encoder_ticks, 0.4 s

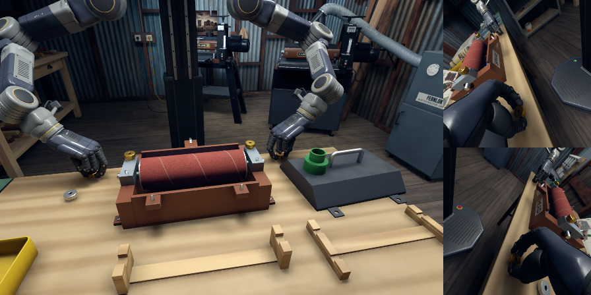R joints 88 69 -119 92 107 -57 -90, 330 -288 15, 0 0 -100, 10 99 0, 21, tips 15 28 125, 24 64 126, 6 65 126, -10 40 66, -21 39 59. L joints 88 66 -117 92 104 -59 -88, 334 281 16, -1 0 -100, -10 100 0, 24, tips 15 -26 124, 23 -66 125, 6 -65 126, -10 -40 66, -22 -39 59. Torso joints 677. Base. Camera 936 -27 397, -86 16 -48, 19 98 0
3048,2830,693,3096,3266,1404,1021,21,15,28,125,24,64,126,6,65,126,-10,40,66,-21,39,59,3045,2801,719,3094,3233,1378,1046,24,15,-26,124,23,-66,125,6,-65,126,-10,-40,66,-22,-39,59,677,0,0,2048

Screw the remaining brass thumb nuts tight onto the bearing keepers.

3048,2830,693,3096,3266,1405,1022,4,17,44,120,23,57,124,6,58,123,-10,40,63,-21,39,57,3044,2801,720,3092,3234,1378,1045,5,15,-26,124,23,-59,125,6,-62,126,-10,-40,66,-21,-39,59,677,0,0,2048
